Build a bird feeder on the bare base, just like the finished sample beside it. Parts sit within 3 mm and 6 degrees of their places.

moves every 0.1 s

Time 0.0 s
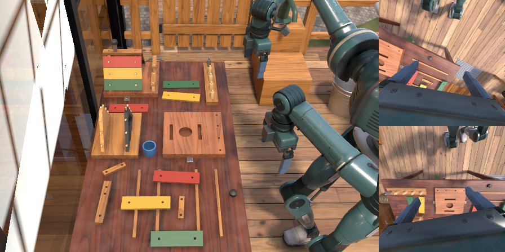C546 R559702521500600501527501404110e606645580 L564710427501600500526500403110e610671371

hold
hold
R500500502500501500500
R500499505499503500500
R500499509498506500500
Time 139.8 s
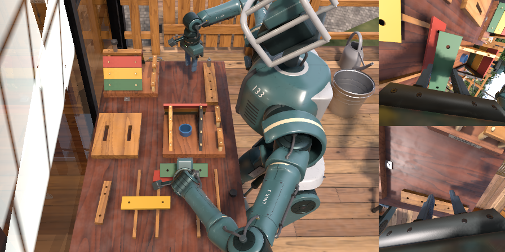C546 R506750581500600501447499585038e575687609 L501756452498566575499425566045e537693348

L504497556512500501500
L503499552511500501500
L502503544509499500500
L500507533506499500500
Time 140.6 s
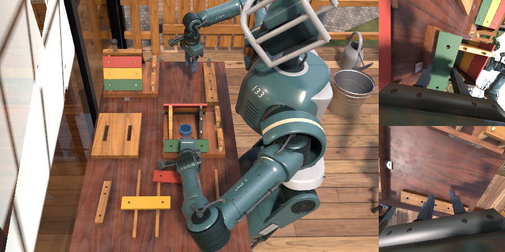C546 R506750581500600501447500585038e575687609 L502759478497554584500416554045e515699364

hold
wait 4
L499500500
L498501501
L498502503
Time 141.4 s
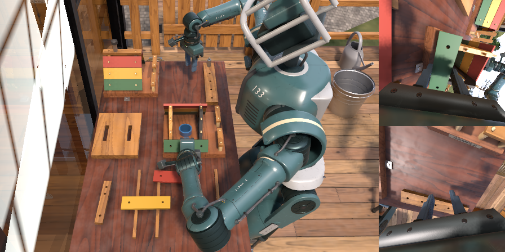C546 R506750581500600501447500585038e575687609 L502759478497554584499416554045e515699364

L499502504
L500503505
L501503505
L500502504
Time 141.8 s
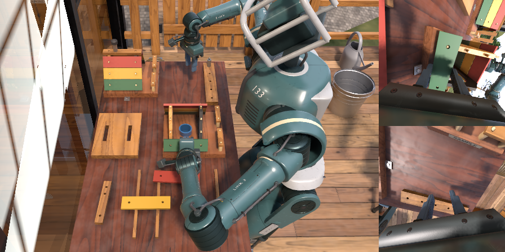C546 R506750581500600501447500585038e575687609 L501760480497554584500416554045e514701366

L500501502
hold
hold
L500500500500500500510
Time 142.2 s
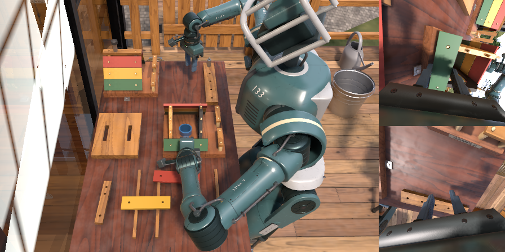C546 R506750581500600501447500585038e575687609 L501761480497554584500416554045e514702366

L500500500500500500503
L500500500500500500506
L500501498
L500500497
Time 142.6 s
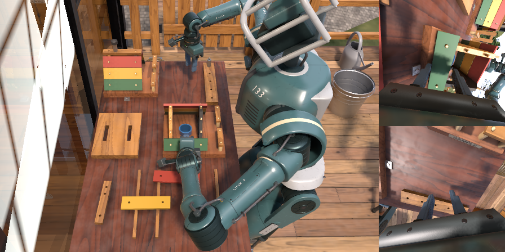C546 R506750581500600501447500585038e575687609 L501760481497554584500416554052e514701366

Le499495500
L499499499
hold
L500500500
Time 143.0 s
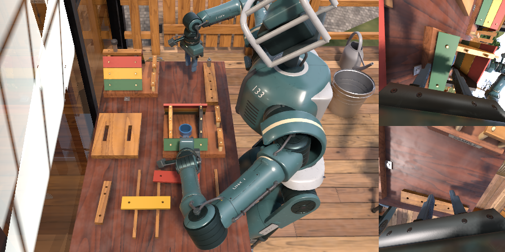C546 R506750581500600501447500585038e575687609 L501760480497554584500416554052e513700366

hold
hold
L499495491499500500500e507497492
L498491481497500500510e514493484
L493491472491500499500e515486482
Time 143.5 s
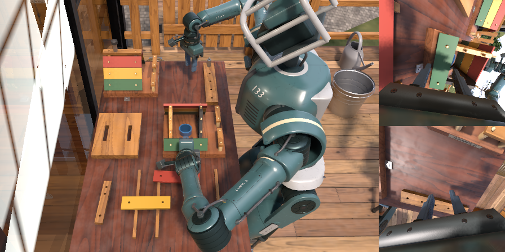C546 R506750581500600500447500585038e575687609 L501758476497556583499417556053e516698363

L487494467485500499500e510479488
L482497465481500499500
L480499465481500499500
L478500464481500499500
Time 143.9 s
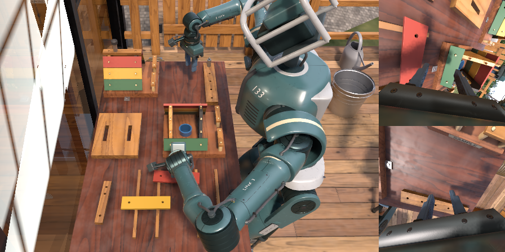C546 R506750581500600500447500585038e575687609 L494756461498575567498433575062e520689359

L477501464480500499500
L476502465480500499500
L476502466481500499500
L476502466481500500500
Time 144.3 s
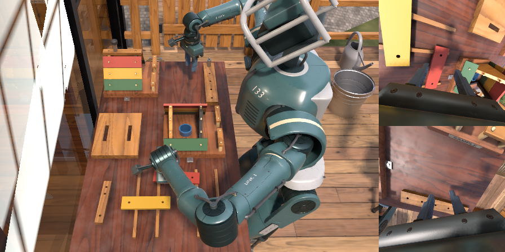C546 R506750581500600501447500585038e575687609 L484757446500590543497457590062e518683360

L476503465480500500500e491484510
L477505465480500499500e489485513
L478507467481500499500
L480510471483500500500
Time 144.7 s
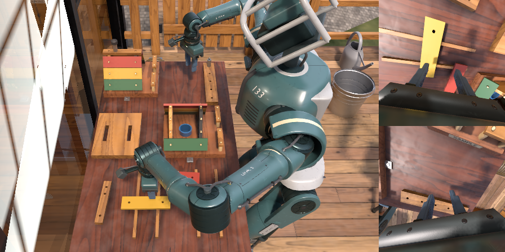C546 R506750581500600501447500585038e575687609 L474759431501599515497485599062e514678365

L484513477485500500500
L492515487491500500500
L498513495496500500500
L500508499
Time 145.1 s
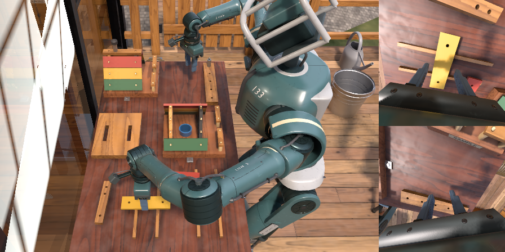C546 R506750581500600501447500585038e575687609 L470765424501600500498500600062e510678370

hold
hold
hold
hold
L500506501
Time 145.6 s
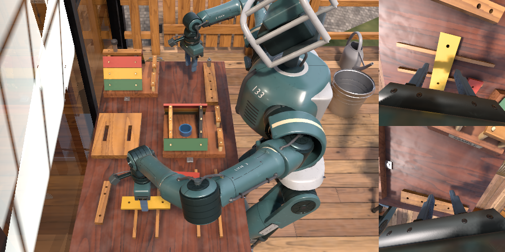C546 R506750581500600501447500585038e575687609 L470765424501600500498500600062e510678370

L500512501
L500513501
L500509501
hold
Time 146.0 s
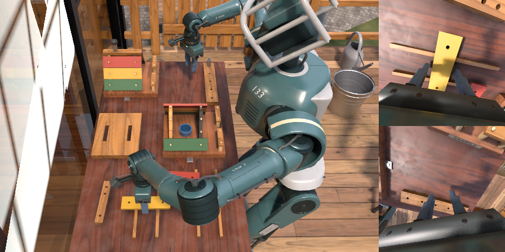C546 R506750581500600501447500585038e575687609 L470770425501600500498500600062e509681371

hold
L500500500500500500475
hold
hold
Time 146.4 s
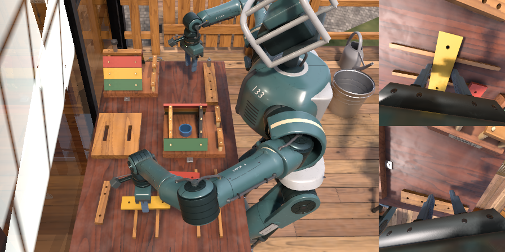C546 R506750581500600501447500585038e575687609 L470770425501600500498500600046e509681371

hold
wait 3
L500500499500500500490
hold
L500500500
